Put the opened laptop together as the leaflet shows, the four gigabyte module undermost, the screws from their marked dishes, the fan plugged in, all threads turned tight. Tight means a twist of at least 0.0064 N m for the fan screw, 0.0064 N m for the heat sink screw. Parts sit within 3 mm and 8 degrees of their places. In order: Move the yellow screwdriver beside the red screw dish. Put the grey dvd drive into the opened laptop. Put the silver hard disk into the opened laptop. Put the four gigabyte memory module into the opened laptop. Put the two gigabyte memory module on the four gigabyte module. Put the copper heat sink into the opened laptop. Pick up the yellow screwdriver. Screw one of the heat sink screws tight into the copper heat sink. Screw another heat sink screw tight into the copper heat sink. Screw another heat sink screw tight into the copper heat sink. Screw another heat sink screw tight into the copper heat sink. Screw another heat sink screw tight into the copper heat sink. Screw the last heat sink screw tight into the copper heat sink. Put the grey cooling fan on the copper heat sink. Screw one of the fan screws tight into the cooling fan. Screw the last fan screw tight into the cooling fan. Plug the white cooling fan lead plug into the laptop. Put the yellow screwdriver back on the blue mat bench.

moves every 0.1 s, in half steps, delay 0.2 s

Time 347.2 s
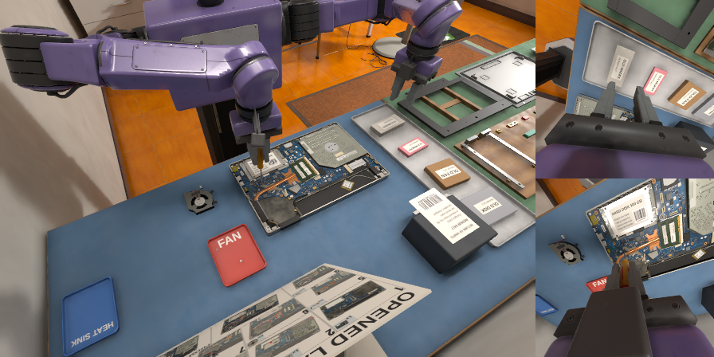C551 R491612359501600500599499517016e408547360 L587615411500600500564500423034e589582491

R498504501501670502500e521432550
R497504502500670500500
R498504504500670500500e527438557
R500504503500670500500
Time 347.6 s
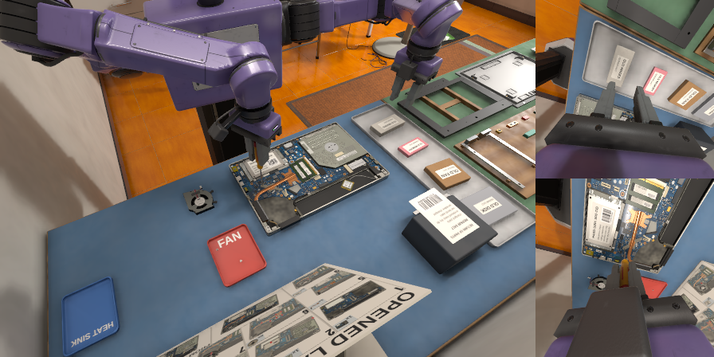C551 R491613360500600500575500434016e410536367 L587615411500600500564500423034e589582491

R500504503501670502500
R501504502501670502500e544448572
R501504502500670500500
R501504502500670500500
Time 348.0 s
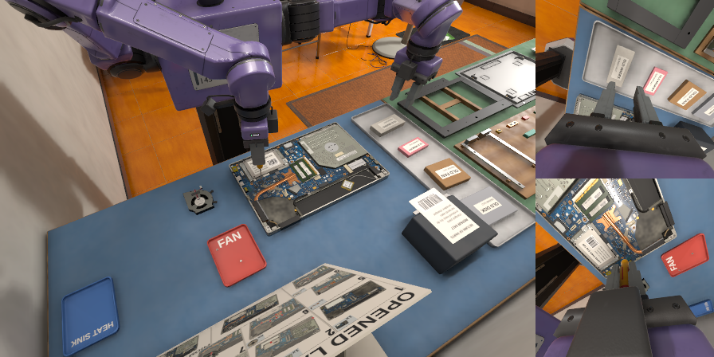C551 R491613360501600500495500400016e414527376 L587615411500600500564500423034e589582491

R501504502500670500500e553464580
R501504502500670500500
R503502500498670501500e554478575
R503502500498670501500e542488553
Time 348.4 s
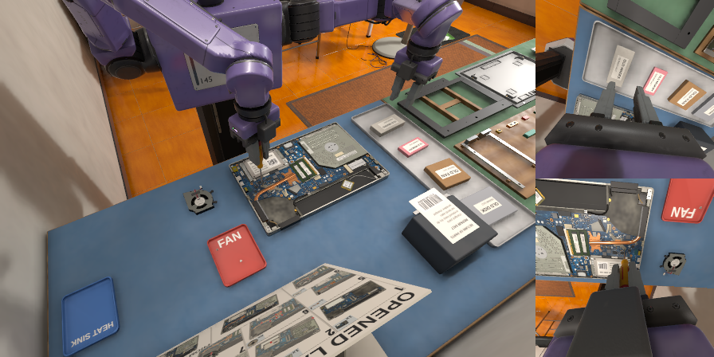C551 R491613360501600500418501442016e421520388 L587615411500600500564500423034e589582491

R503502500498670501500e526496530
R502502499500670500500e514500514
R502502499500670500500e508500507
R502502499500670500500e519498521
